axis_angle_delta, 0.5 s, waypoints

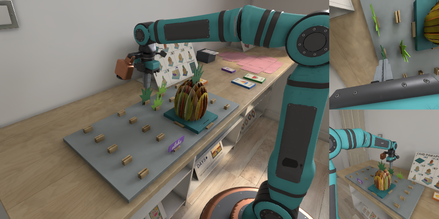R 658 250 116, 0 0 -100, -95 -31 0, 2. Camera -91 628 520, 71 -46 -53, -51 -86 6

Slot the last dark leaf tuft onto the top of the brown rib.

position: -0.2 -0.2 3.3; rotation: -0.09 -0.05 -0.99 0.2; gripper: 0.0
